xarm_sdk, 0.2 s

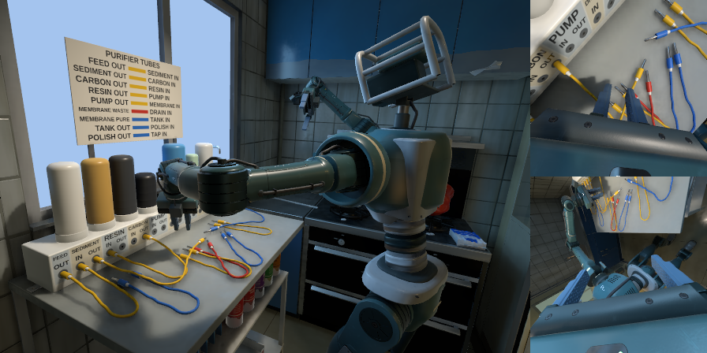R 451 -70 437, -32 65 -69, 35 -60 -72, 110. L 457 461 89, 31 -23 -92, -58 -81 1, 26. Base. Camera -293 778 431, 74 -64 -22, -65 -76 4
right.set_servo_cartesian([450.9, -69.9, 437.4, -133.7, -2.0, 28.3])
right.set_gripper_position(850)
left.set_servo_cartesian([456.8, 460.7, 88.8, 179.6, -22.5, -35.4])
left.set_gripper_position(199)
base.move(0.0, 0.0, 0.0)

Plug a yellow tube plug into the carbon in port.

right.set_servo_cartesian([451.0, -69.8, 437.4, -133.7, -2.0, 28.2])
left.set_servo_cartesian([458.7, 415.6, 80.2, 179.0, -20.9, -47.9])
base.move(0.1, 0.1, 0.0)
